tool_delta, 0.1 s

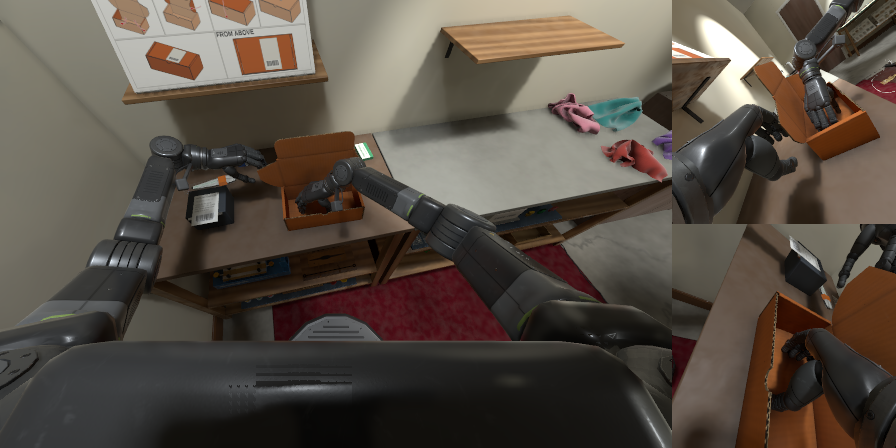R -70 633 431, -1 100 0, -99 -1 16, 72, tips 15 2 124, 21 89 125, 4 88 124, -12 91 122, -28 92 108. L -242 516 486, 48 87 15, -83 50 -24, 35, tips 15 -22 124, 21 -72 125, 4 -72 125, -13 -72 122, -27 -74 109. Base. Head 0 58. Camera 1410, 0 86 52, 100 0 0

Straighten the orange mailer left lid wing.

R502496515501500500501t500504501i500501499m500505501r500500500l500500500 L528501501502498495499t500500500i500500500r500500500l500500500 B500500500
